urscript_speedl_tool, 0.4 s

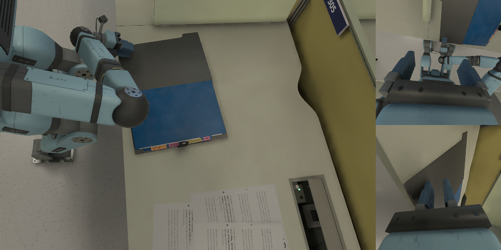R -130 869 625, 83 53 19, 50 -85 16, 23. L -32 438 712, 0 100 0, 14 0 -99, 94. Camera 899, 11 93 35, 99 -11 0

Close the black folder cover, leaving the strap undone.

speedl(in_tool([-0.012, -0.017, -0.059, -0.03, 0.12, -0.07]), a=5) # right
rq_move(192) # right
speedl(in_tool([0.000, 0.000, 0.000, 0.00, 0.00, 0.00]), a=5) # left
rq_move(0) # left
